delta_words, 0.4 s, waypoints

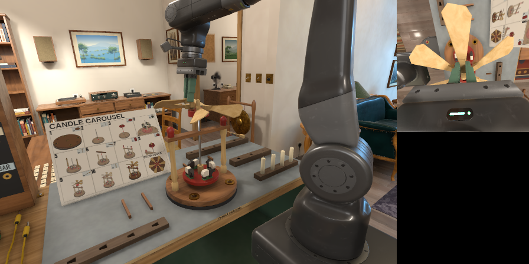R -35 101 685, -13 99 -8, -52 0 85, 12. Base. Camera 1319, -1 31 95, 100 4 0

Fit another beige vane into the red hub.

R right 1 away 1 close 12 B500500500
